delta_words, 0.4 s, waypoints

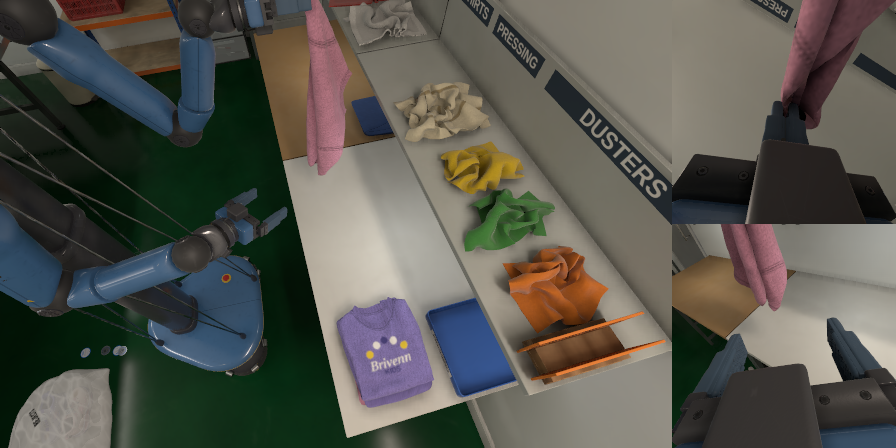R -194 669 462, 56 31 77, 81 0 -59, 92. L -76 343 752, 98 0 22, -21 29 93, 4. Base. Camera 1002, -3 86 51, 100 3 0

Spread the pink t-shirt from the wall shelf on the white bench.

R left 1 down 2 away 4 tipaway 0 L right 0 tipaway 0 close 4 B500500500
